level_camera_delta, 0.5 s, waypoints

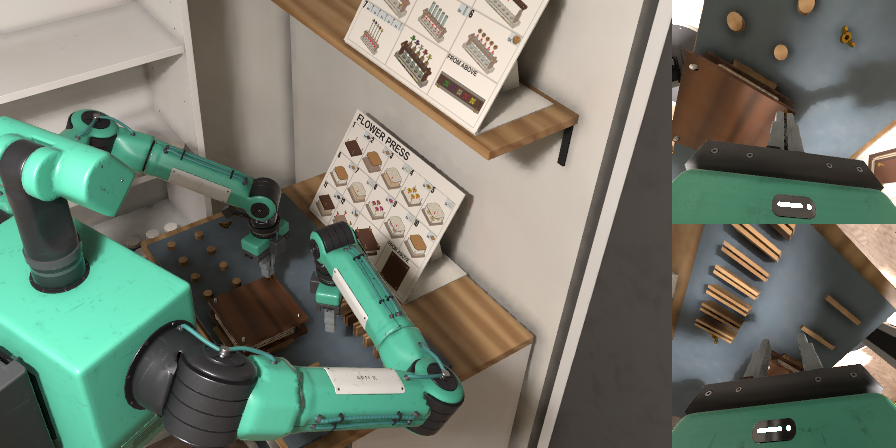R -1 1240 1177, 0 100 0, -21 0 -98, 41. L -151 1280 1364, 0 100 0, 60 0 80, 2. Base. Camera 1366, 0 64 77, 100 0 0

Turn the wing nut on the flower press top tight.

R501500500 L502501500500635500498 B500500500
